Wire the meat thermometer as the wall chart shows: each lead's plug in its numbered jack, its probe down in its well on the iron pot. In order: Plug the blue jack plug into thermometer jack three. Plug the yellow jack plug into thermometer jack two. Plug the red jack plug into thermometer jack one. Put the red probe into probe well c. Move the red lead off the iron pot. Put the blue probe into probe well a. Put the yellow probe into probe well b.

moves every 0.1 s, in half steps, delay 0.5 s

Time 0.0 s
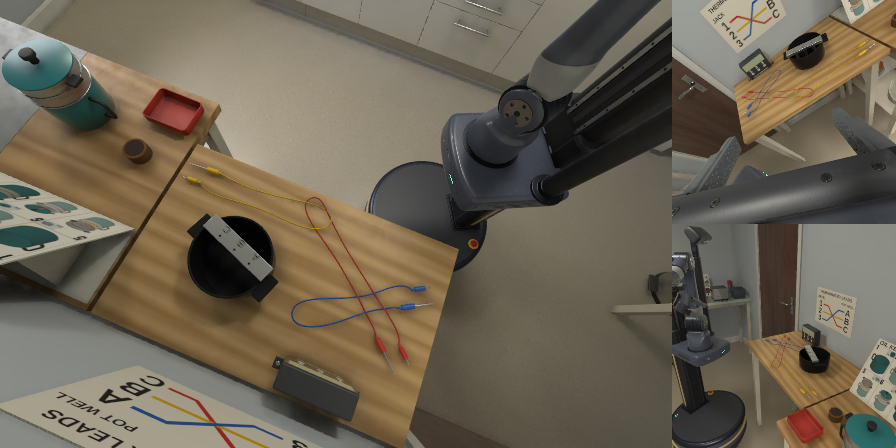C572 R549595392465556425420523555110e620543371

hold
B500499503
B501498512
B503497524
B505495535
B506493545
B507491556
B508490564
B510489570
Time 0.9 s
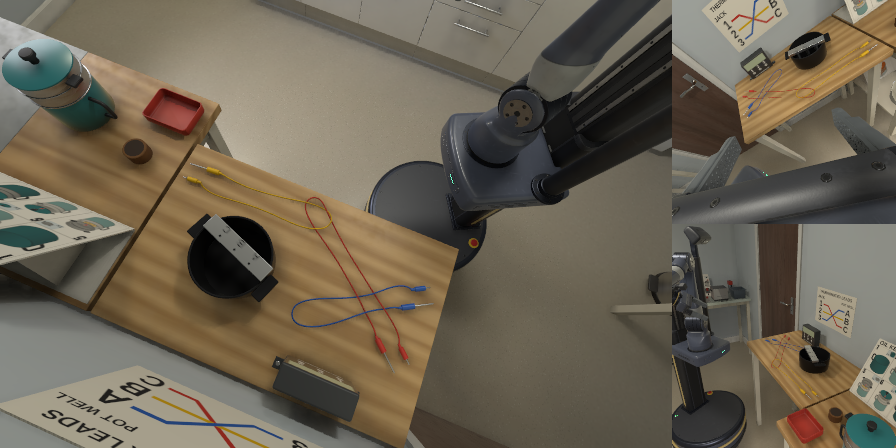C572 R547595389468556424418523552110e619543371

B510489573
B510489576
B510488580
B510489577
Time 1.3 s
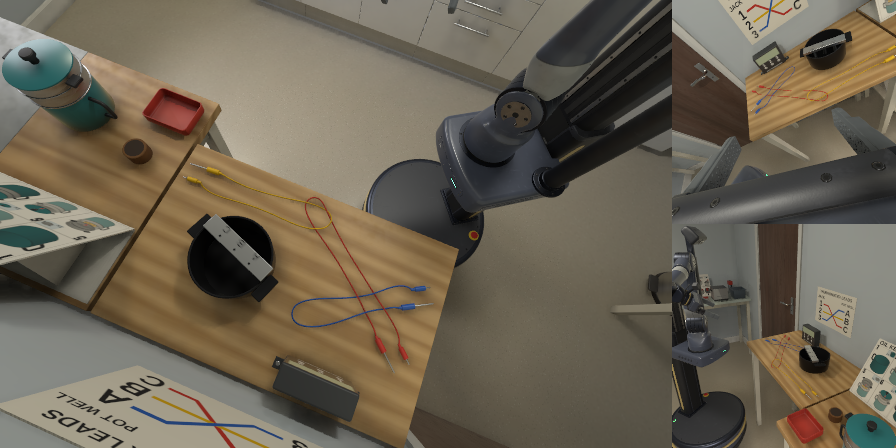C572 R542595378480556419410523538110e616543372

B510489575
B510490569
B509490563
B507491556
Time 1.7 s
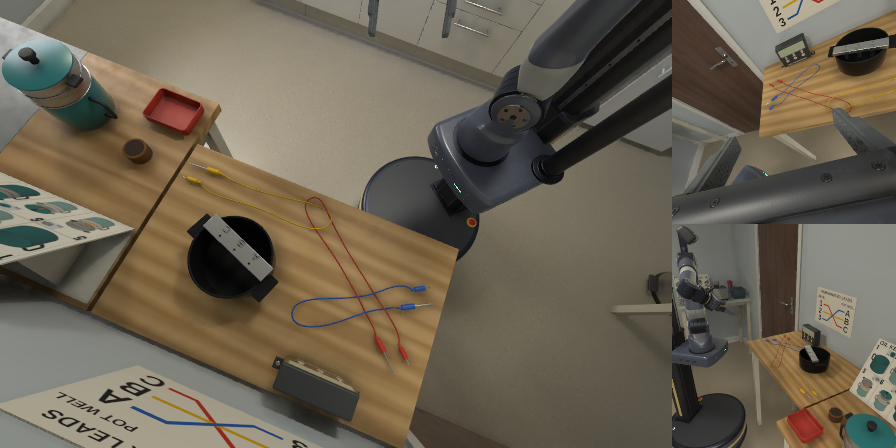C572 R537595360499556417404523517110e611543371

B505493546
B504495536
B503497523
B502498511
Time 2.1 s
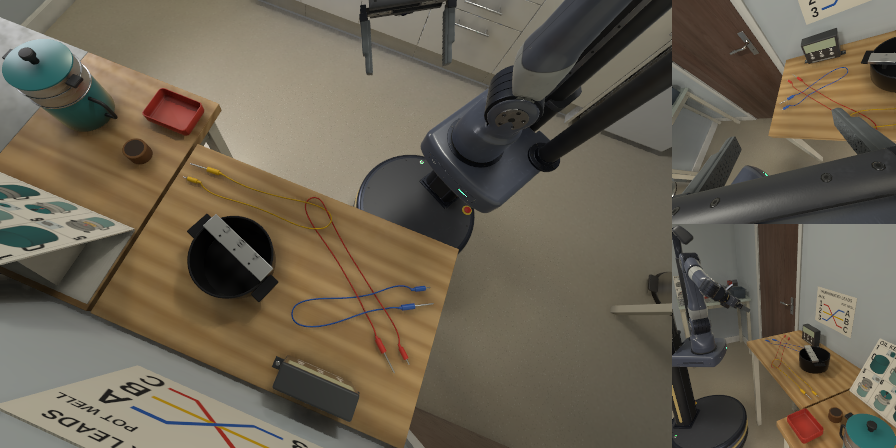C572 R537595343517556419403523496110e606543369

hold
hold
hold
R506512474500488496460
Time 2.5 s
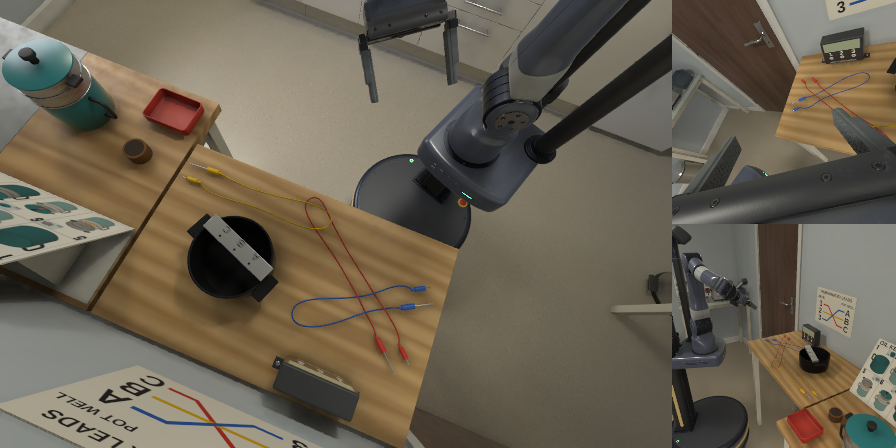C572 R538595334525556421404523486110e604543368

R510526448500476494460
R513544430502464494460
R516556420503456499460
R517564419500452504461
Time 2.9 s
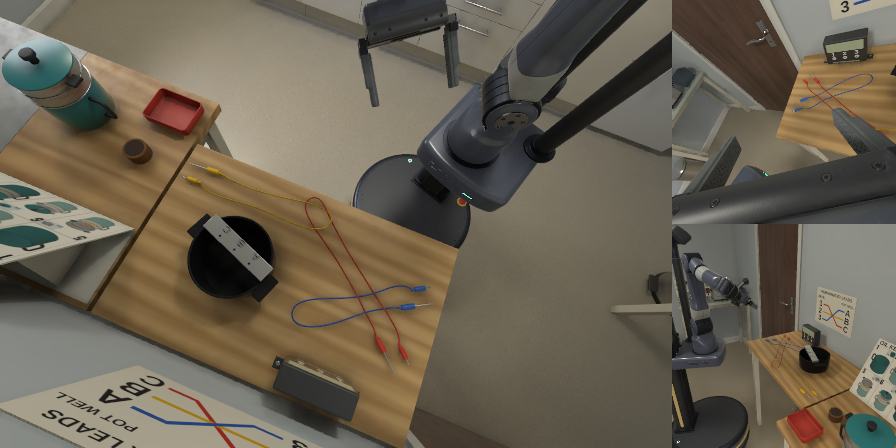C572 R538595334526556421404523485110e604543367

R518566423501452509500
R516570422499450514500
R514572426498450516500
R514574426496450520500
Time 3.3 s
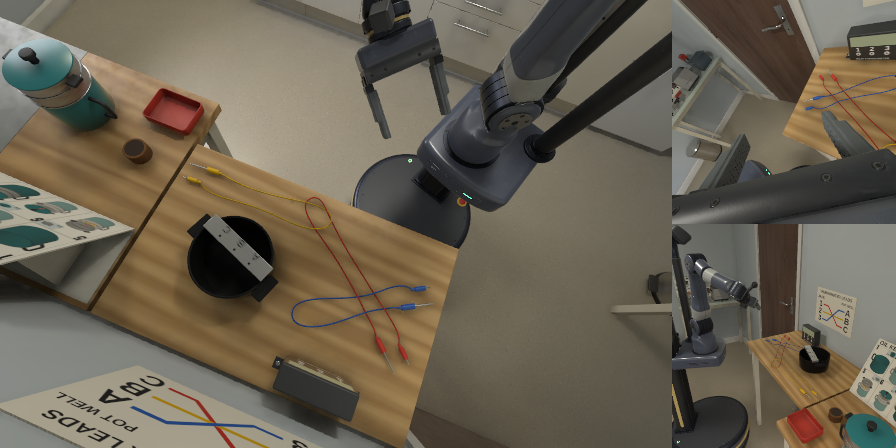C572 R540603322544555429410527466082e597544367

R513574428494450519500
R512574432492450520500
R510576431490450520500
R513578430491450518500
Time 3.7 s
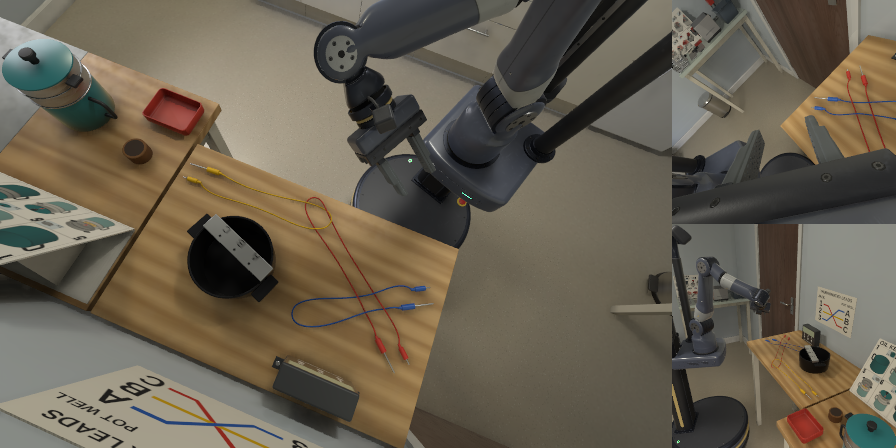C572 R544620303564561453430520431048e579549356

R513578434492454516500
R515582435490454515500
R517584440490458513500
R523584447494462509500
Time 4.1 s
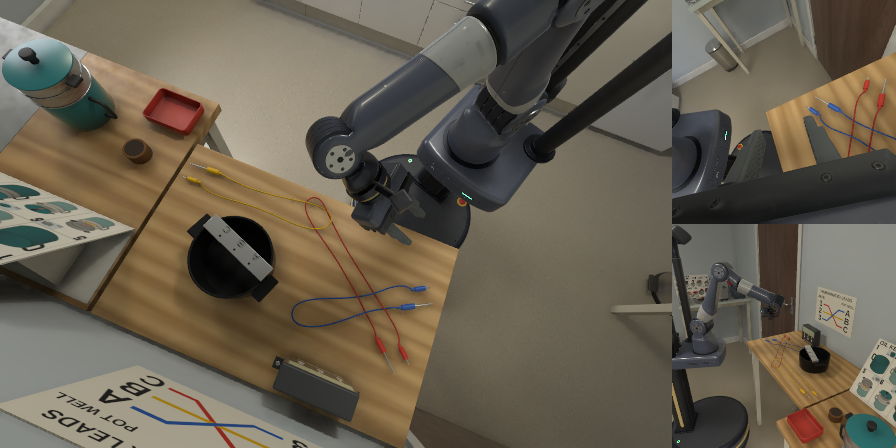C572 R546636287568569475460507409048e569557341

R528586455499466504500
R532572474503478499500
R532552491504488495500
R520526499503496497500
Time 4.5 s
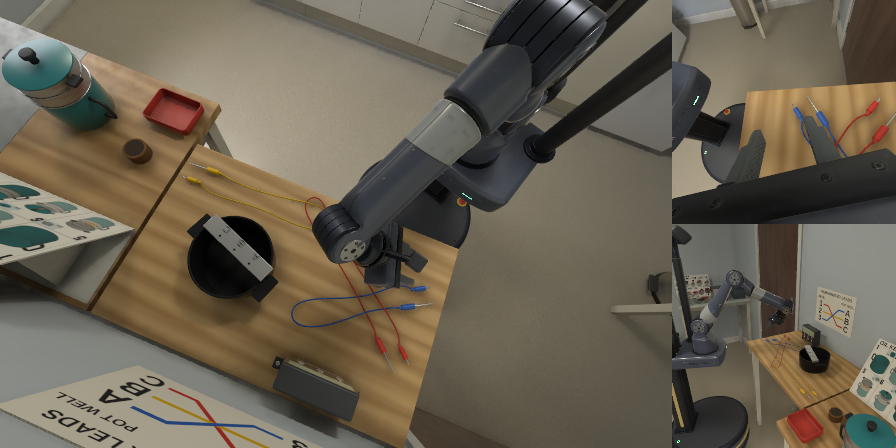C572 R549654272566575494493498400048e564567325

hold
R501500503500500500500
hold
R501502503500500500478
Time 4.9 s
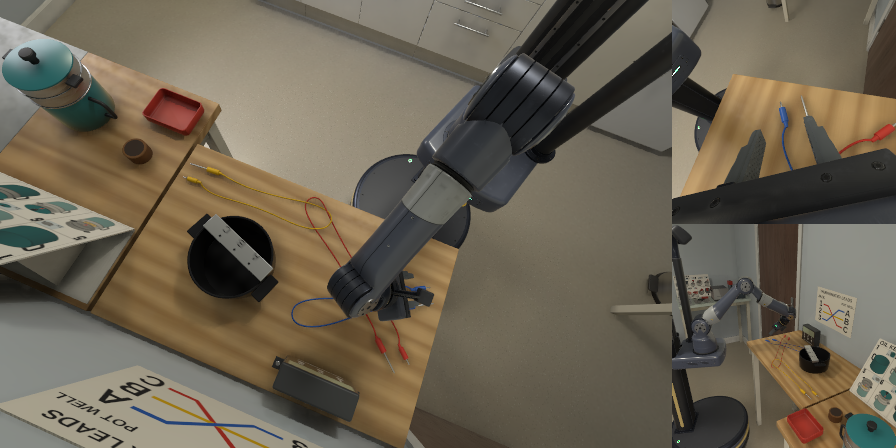C572 R554669266566575507511499401048e563576314

R508516507
R519532512
R525540512500502500500
R526542510
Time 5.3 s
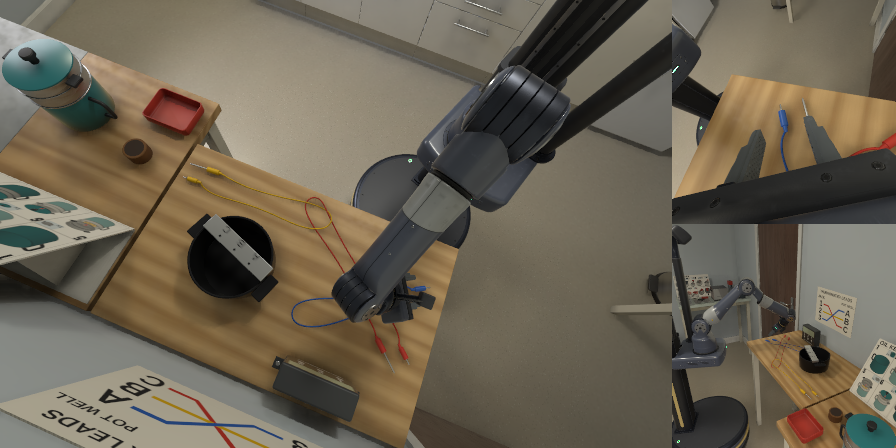C572 R556671265567574509512500401048e563578312

R527538508
R523530507497502501500
R517522505
R513516505500500500500
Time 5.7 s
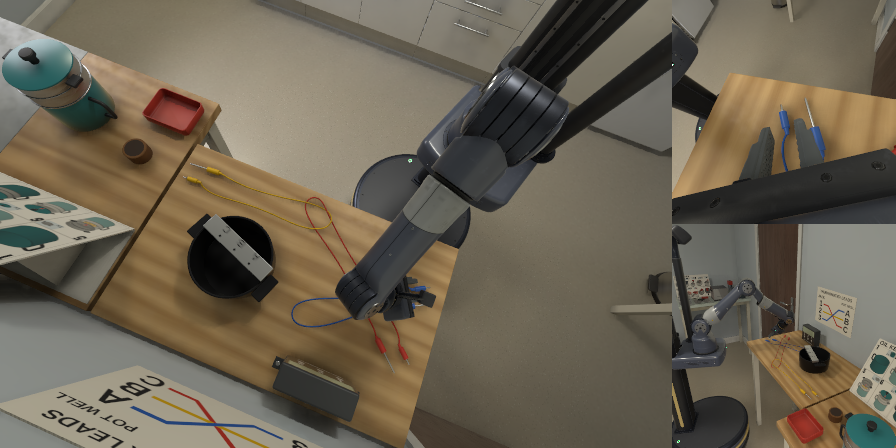C572 R559676267566574508512500401026e563579311

R509508504
hold
hold
hold
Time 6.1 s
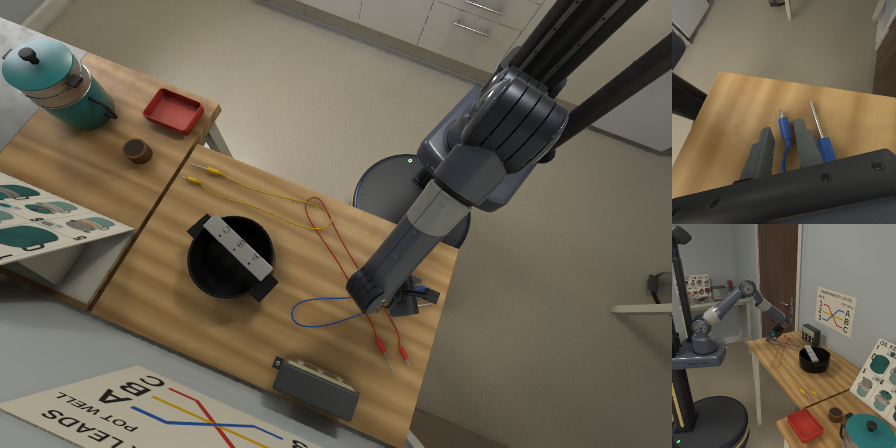C572 R564685268566575507511499401026e563580309

hold
hold
hold
R501498503
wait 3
R499498502500500500474
hold
hold
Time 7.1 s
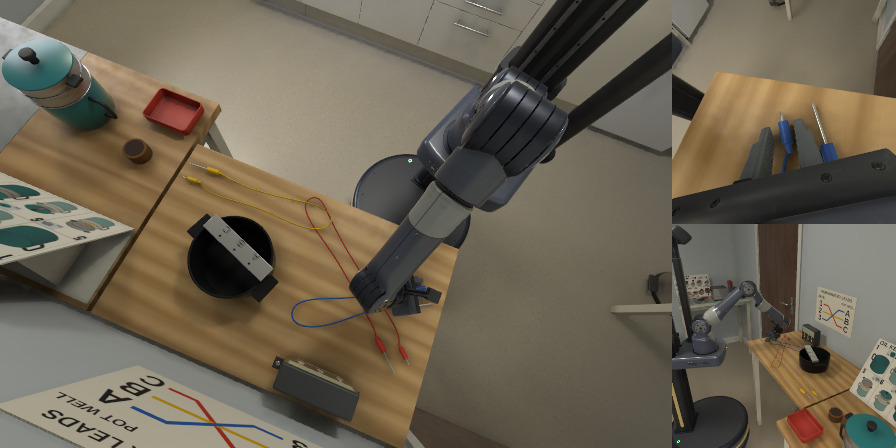C572 R565686268567574507511500401026e564581309

hold
hold
hold
hold
hold
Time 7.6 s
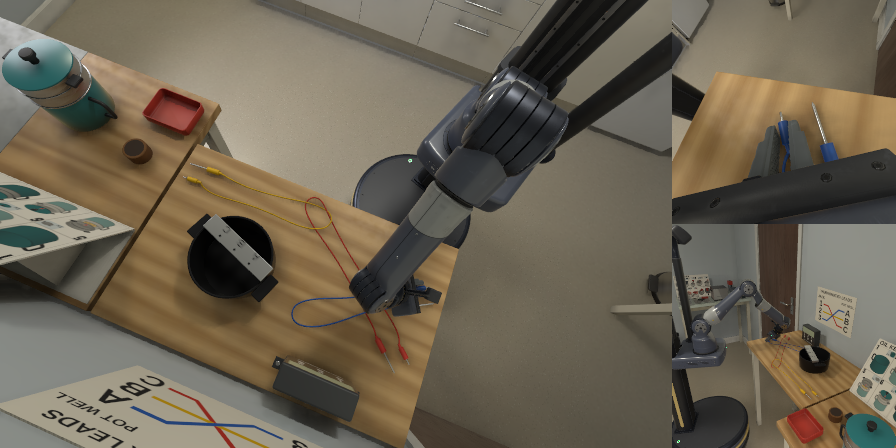C572 R565686268567574507511500401012e564581309

R497474501497504503500
R492448499494510509500
R478430491493528517500
R462426483492546520500
R448436479493556519500
R440454478494558515500
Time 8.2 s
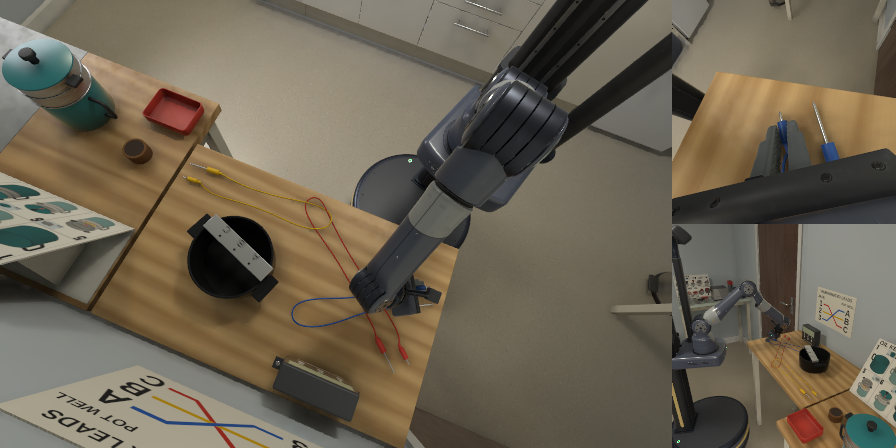C572 R565685268566574507511500401011e564581309

R436468477495560513500
R434476476496562509500
R434482476497562507500
R433488478496562505500
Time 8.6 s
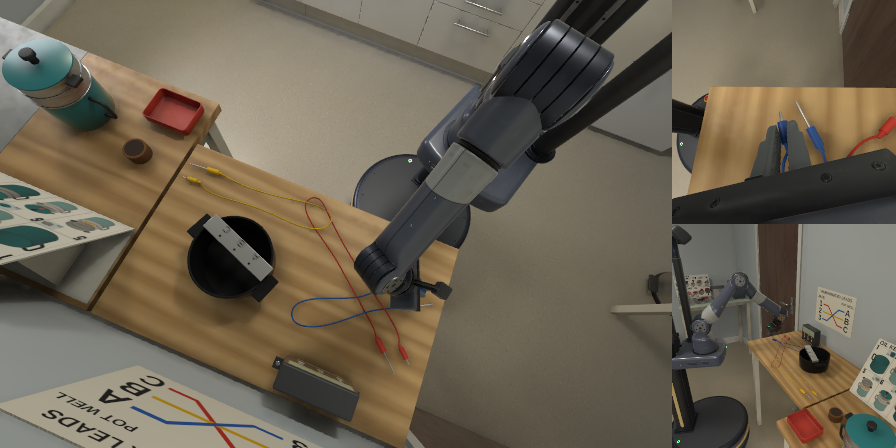C572 R559671265556582487486495401011e569568319

R435490479496562500500
R433494478494562498500
R433498478493560497500
R429502478491562496500
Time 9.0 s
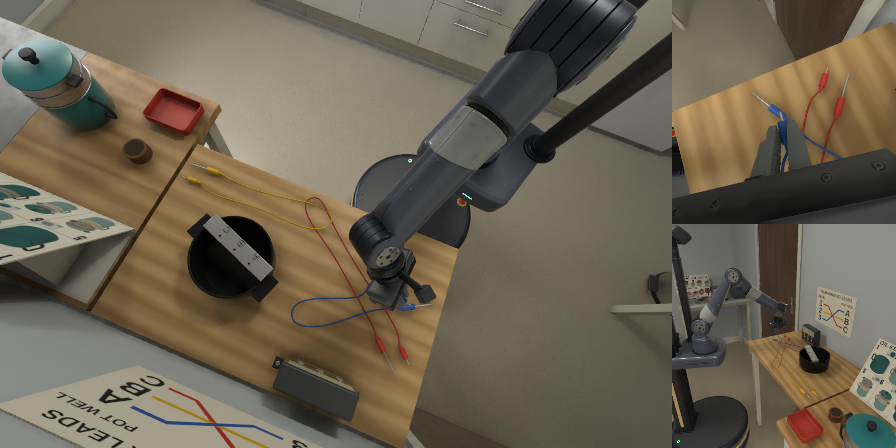C572 R543664259535586461439489421011e571561328

R429504478491562496500
R428508476490560494500
R427516473488560493500
R423526472487560490500
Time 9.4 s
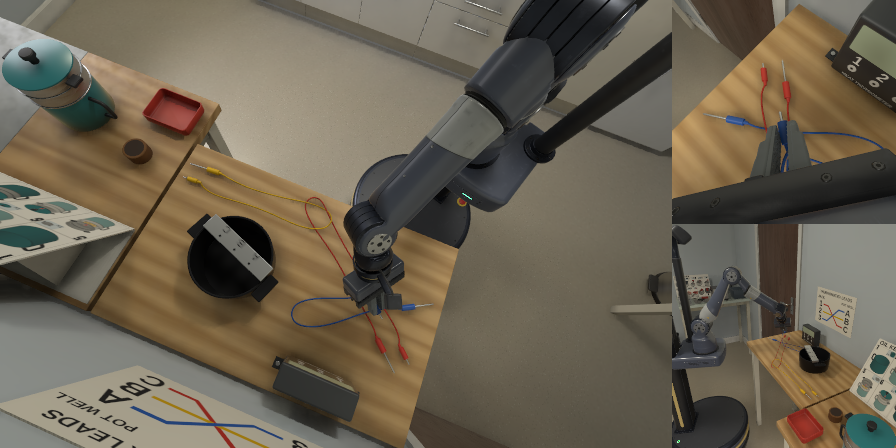C572 R528663254514583447410488458011e570561330

R425540466487558490500
R432552460487550490500
R453552462491532494500
R472540472496512499500
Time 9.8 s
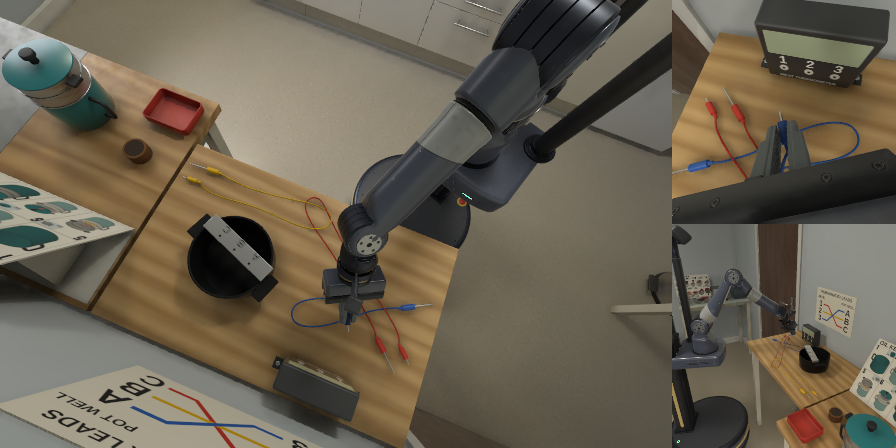C572 R515665250495580440401491496011e567563329

R491520486
R500506496
hold
R502498501500500500500
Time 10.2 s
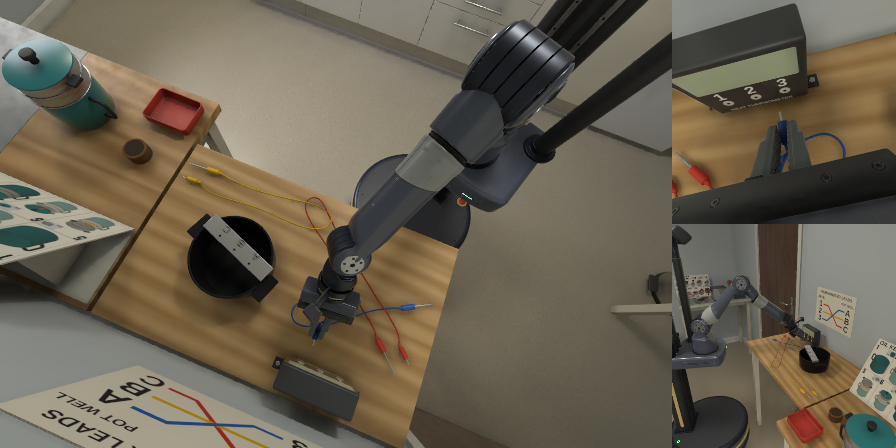C572 R498675241475575439407500537011e559574319

hold
hold
R498498495
R494500487500502500500
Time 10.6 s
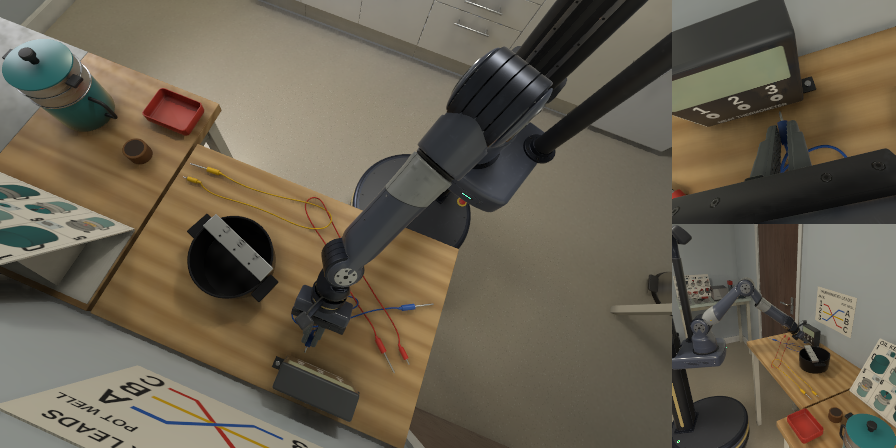C572 R497678239475575439407500538011e558577318

R493500484
R495500485
R496498490
R497498492
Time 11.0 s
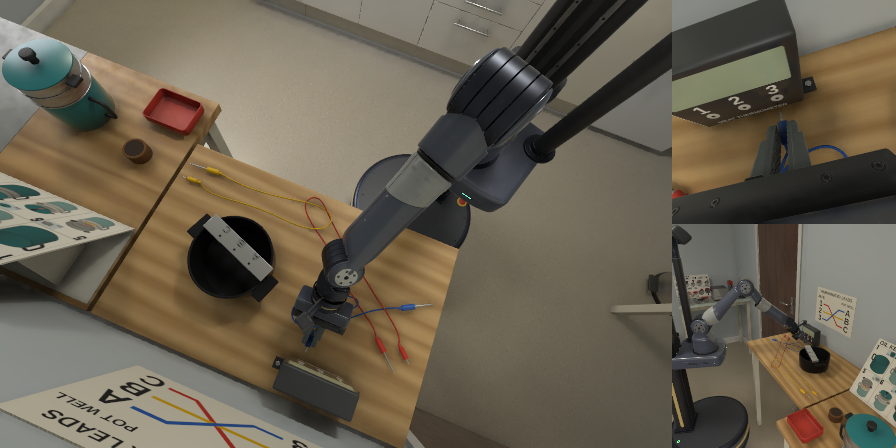C572 R497678239475575439408500538011e558577317

R497496492
R497498492
hold
hold
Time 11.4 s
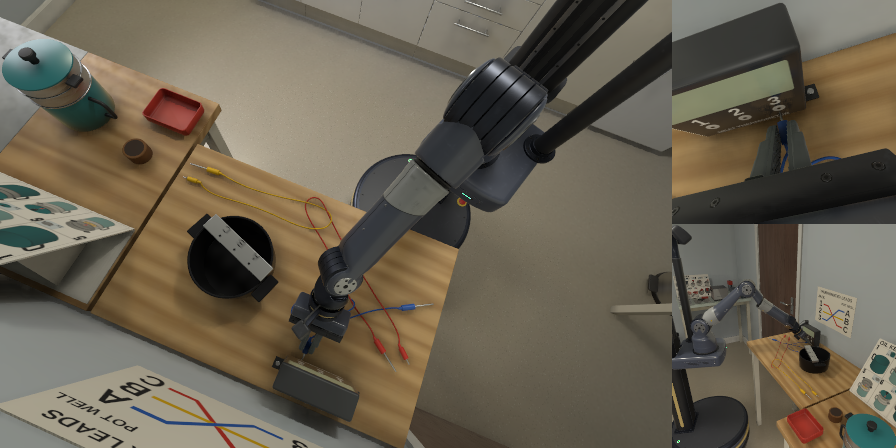C572 R495679235474575439408500539011e557580315

hold
R497498492
R493498484
R491498479
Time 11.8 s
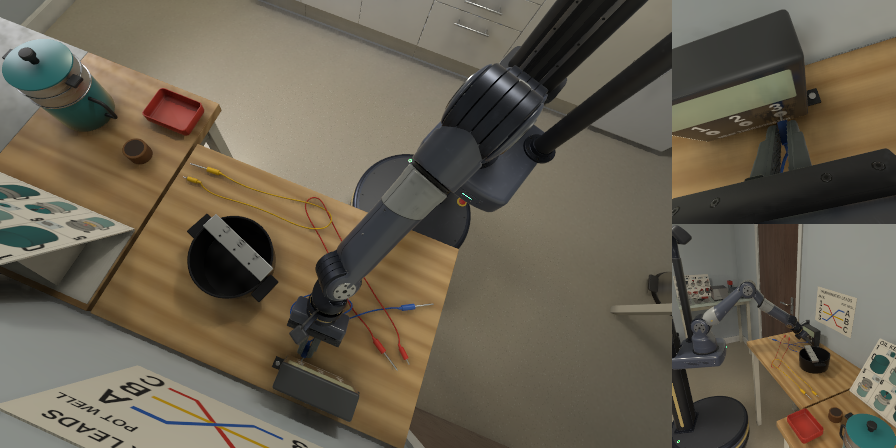C572 R495679234474575439408500539011e557581315

R491496479
R491496479
hold
R497496492
R497496497
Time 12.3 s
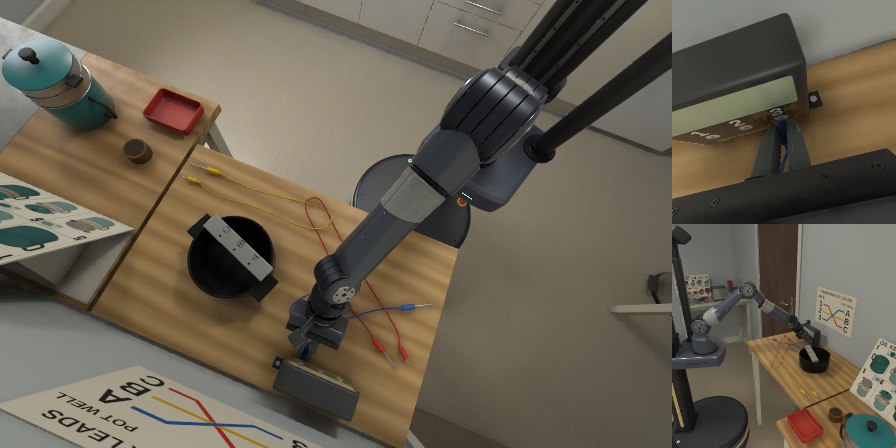C572 R494679232475576440408500539011e557582314

R500496500
R501496503
hold
R501496503
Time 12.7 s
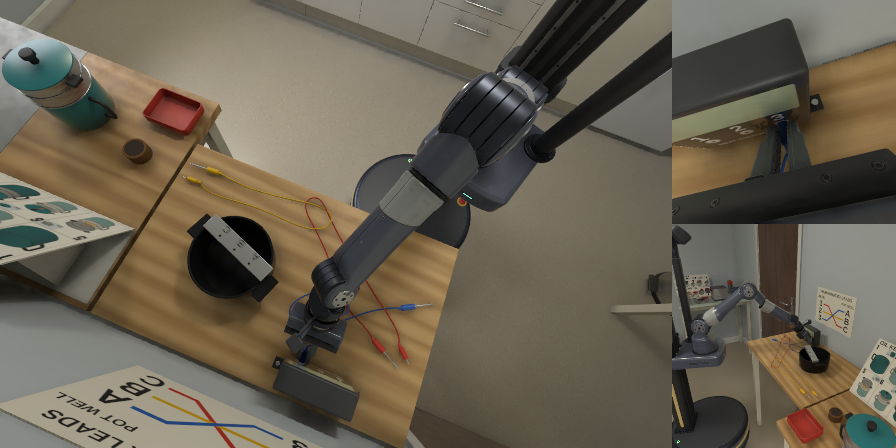C572 R493679231475576440408500539011e557583313

hold
hold
R501496503500500500515
hold
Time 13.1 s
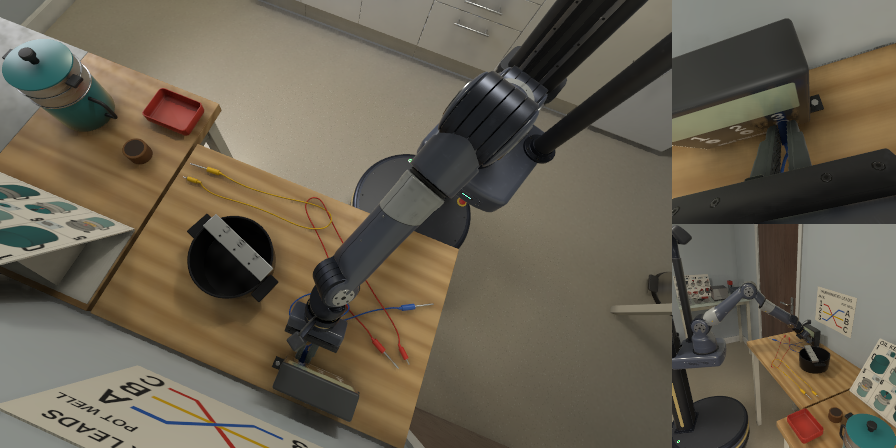C572 R493679231474575439408500539011e557582313

hold
hold
hold
hold
hold
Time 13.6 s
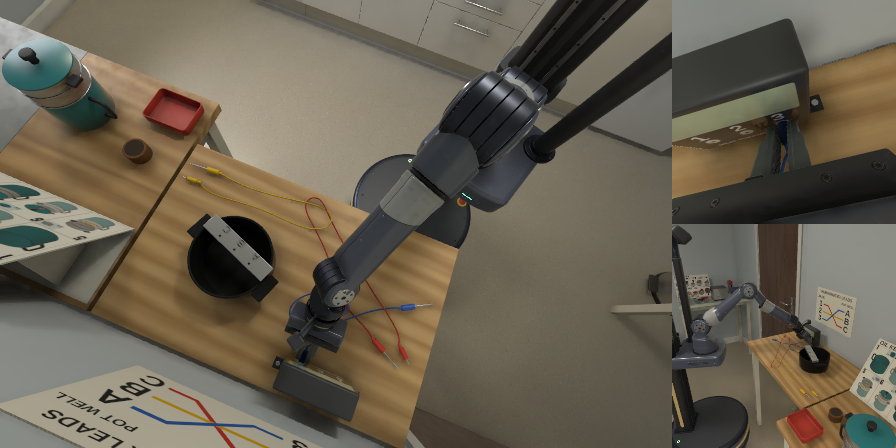C572 R493678231474575439408500539019e557582313

hold
R502474516499502502500
R500446532497504501500
R490422552492512503500
R478418567489520506500
R467422577486526507500
R456434584487530506500
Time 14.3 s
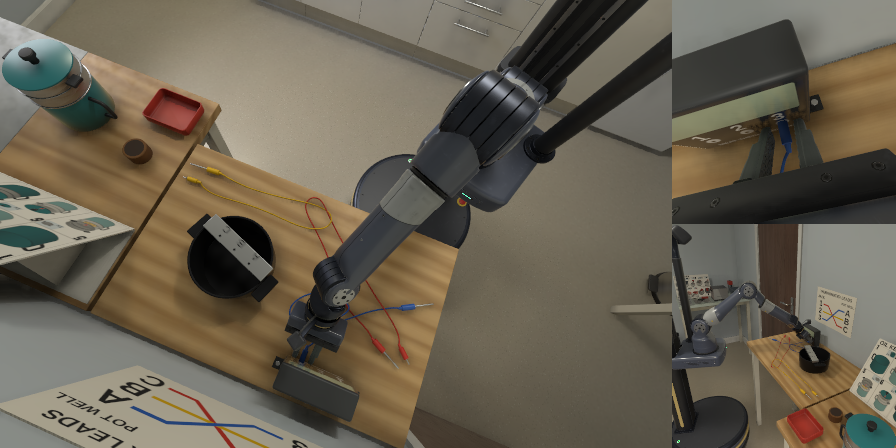C572 R494678232474575439408500539026e558580314

R448448589487534506500
R444458592488538508500
R442470591491538507500
R448480583493534506500
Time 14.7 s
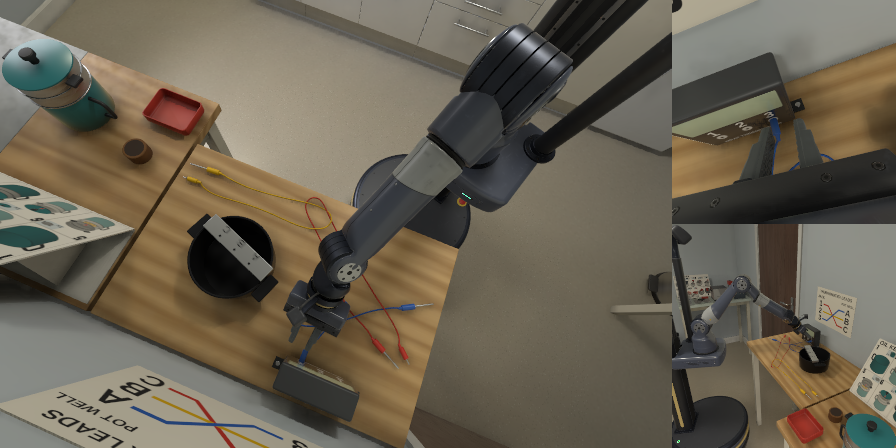C572 R491662244464570438413499549026e563568326

R453486576493534506500
R453490574496534505500
R454496572498534506500
R456500573499532504500
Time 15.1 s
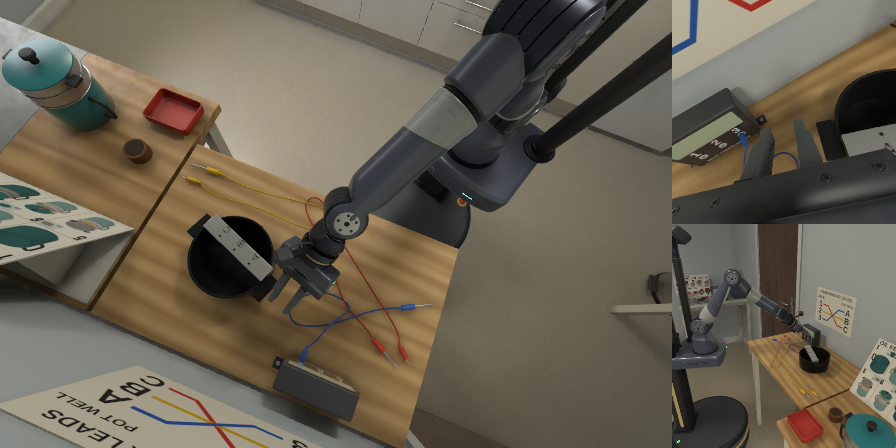C572 R479651263445562444429501570026e565561335

R453504580500536500500
R449508585500540500500
R444516594503544499500
R439520599503544499500
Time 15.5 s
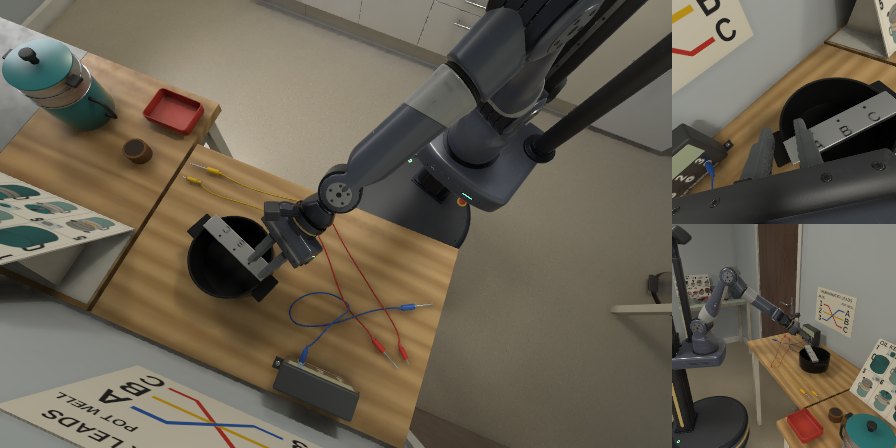C572 R470648277432558455446502584026e565560338

R440528597501544496500
R441536595500544494500
R440546592501542492500
R442552587501538492500
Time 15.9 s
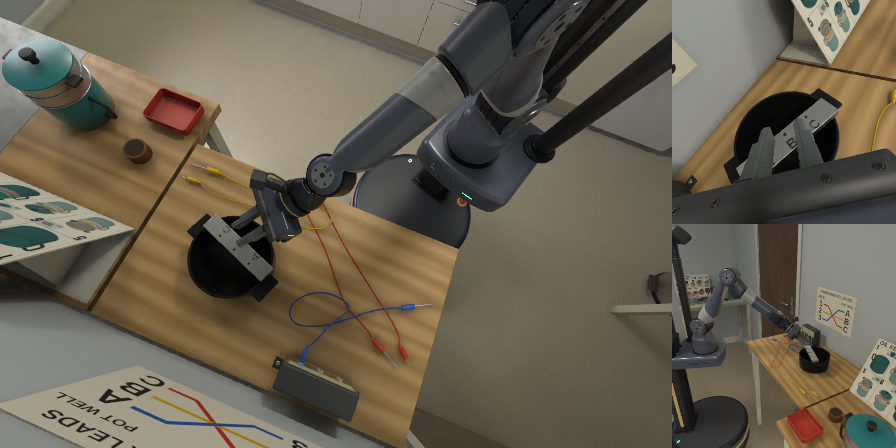C572 R459649294422556474470502595026e562561340

R444562577501532492500
R446568567500528494500
R453562548499520497500
R460548529500510500500
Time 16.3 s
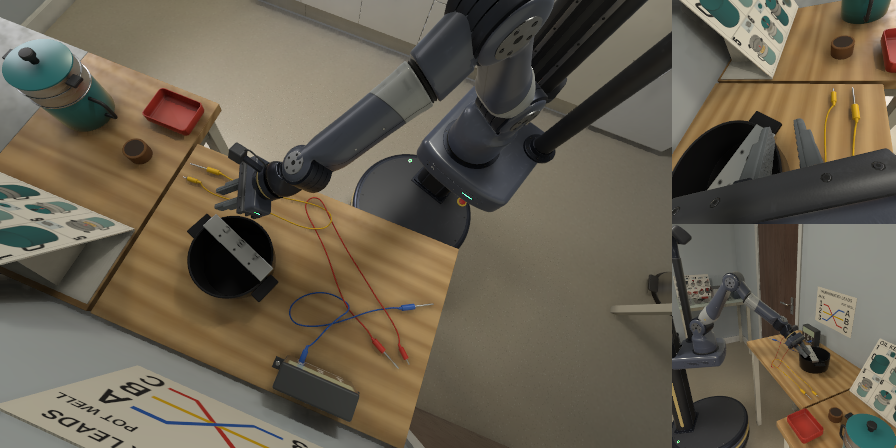C572 R445657318420560504506501600026e551569341

R479526515
R494508504
hold
hold
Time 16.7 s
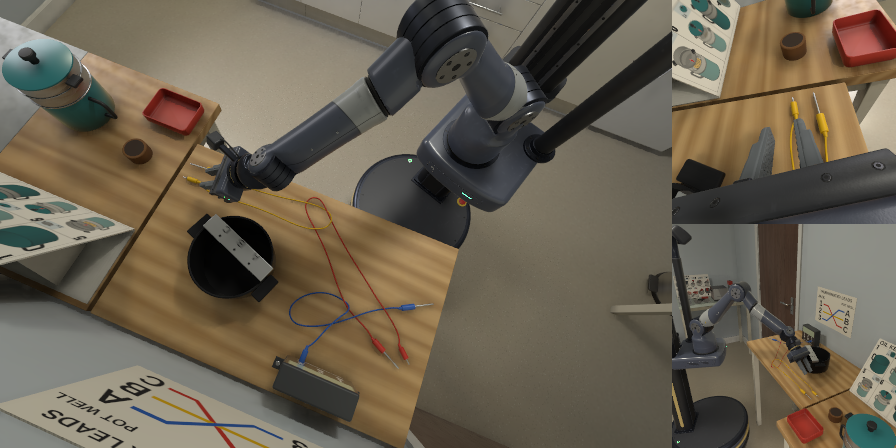C572 R433671334427564522529500596026e538583342

hold
hold
hold
R503496499
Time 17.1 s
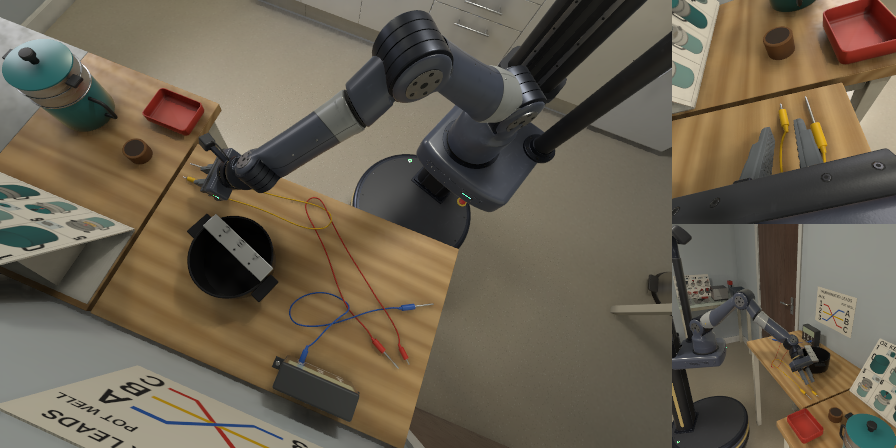C572 R428676336427564524532500595026e535587342

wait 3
R485516505
R470532510
R464538514
R467532513
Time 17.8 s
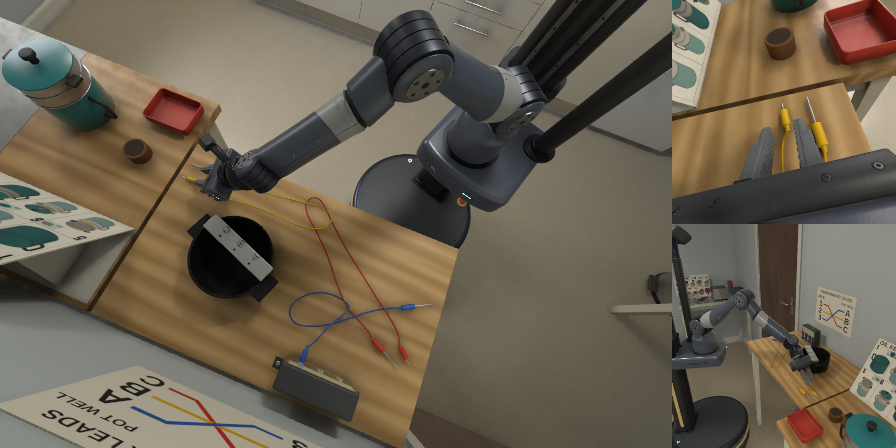C572 R429676336427564524531500595026e536586342

R474526511
R483516506
R492506503
hold
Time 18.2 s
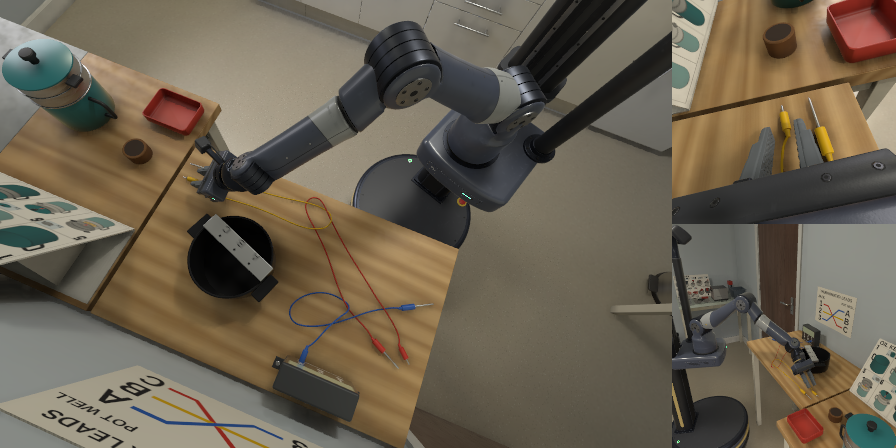C572 R424681337427564524531500595026e533591342

hold
R502498501500500500474
hold
hold
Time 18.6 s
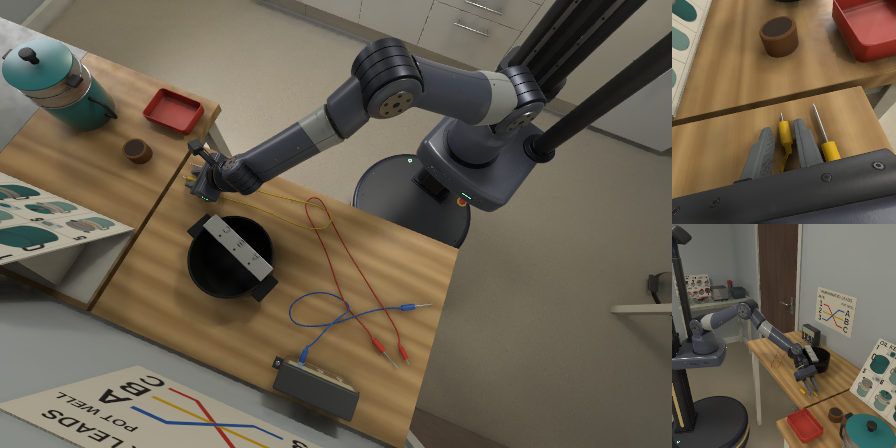C572 R419686339427564524531500595026e529599343

hold
hold
hold
hold
hold
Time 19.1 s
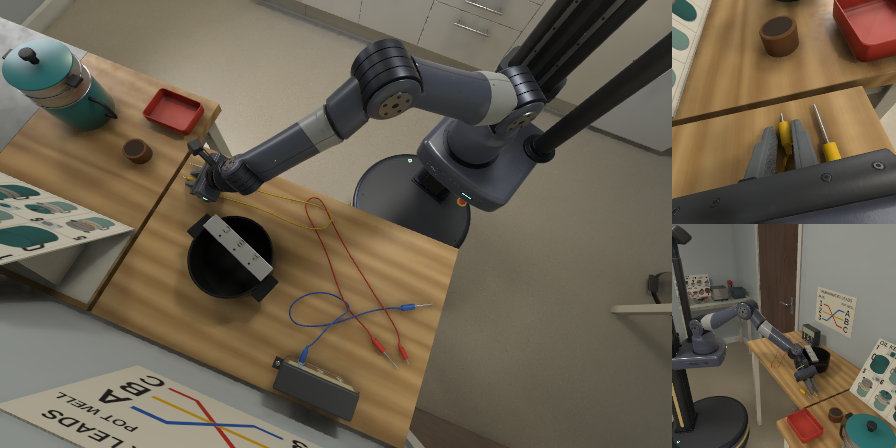C572 R419686339427564524531500595015e529599343

R504470500499500502500
R509440493499498504500
R521418478498492506500
R534412464500484504500
R547414447500478504500
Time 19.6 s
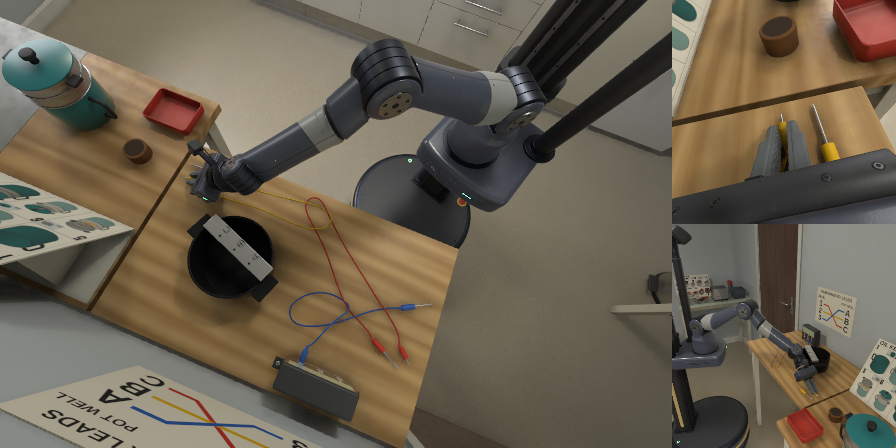C572 R419686339427564524531500595011e529599343

R559426437501476503500
R566440431502472501500
R570450427502468501500
R574460422502466501500
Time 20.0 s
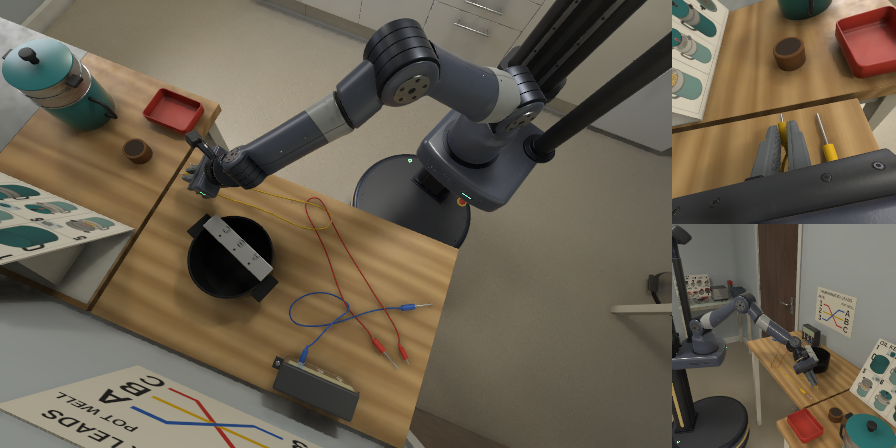C572 R423670335424562519525501597011e535586343

R575468420502466501500
R578476417502462501500
R578482417502462501500
R578488417502462501500
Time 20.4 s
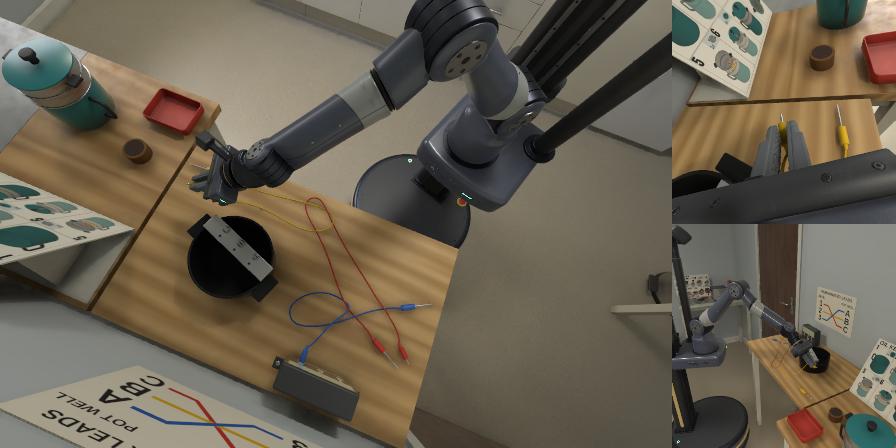C572 R434658321421560506508500600011e545575342

R581494416503460499500
R581500414501460498500
R581504414500460500500
R581510416500460500500
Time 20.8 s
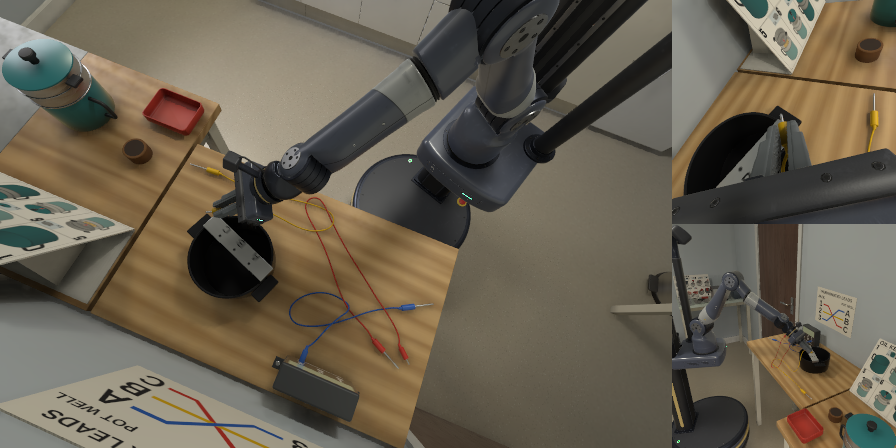C572 R451652303421560486481498598011e556565341

R581514416500460500500
R581520416501460498500
R579526419501462498500
R577532419500464496500
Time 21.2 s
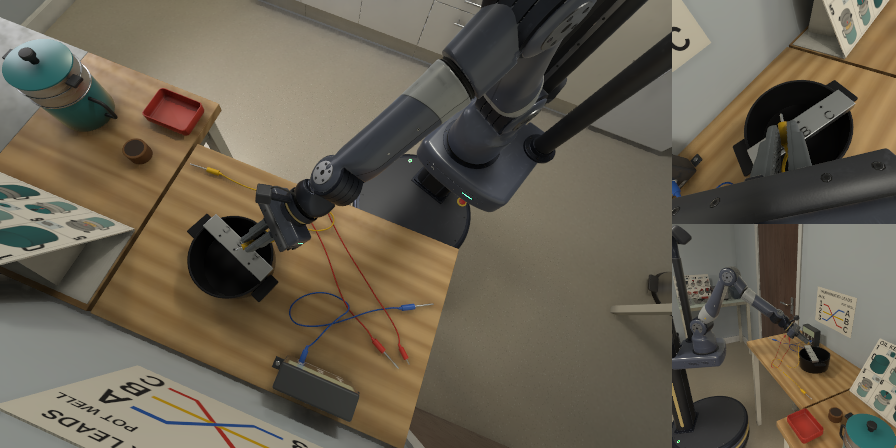C572 R470651282430560462450497587011e565560338

R573538419500466496500
R570548420501466496500
R564554424501468496500
R551562430501474496500
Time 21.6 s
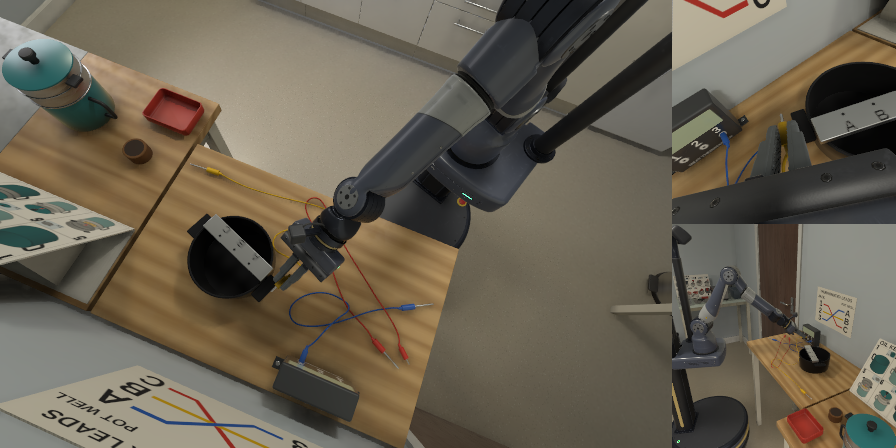C572 R485654266442561446430496571011e568560335

R541568434501478496500
R522558451501488496500
R506542468501494498500
R499520487
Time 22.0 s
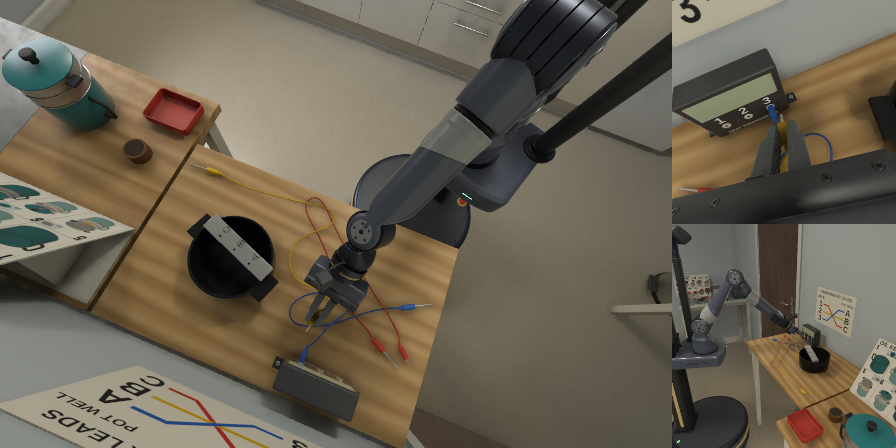C572 R501665246461563433413498549011e567566325

hold
R501498503
hold
R500498500
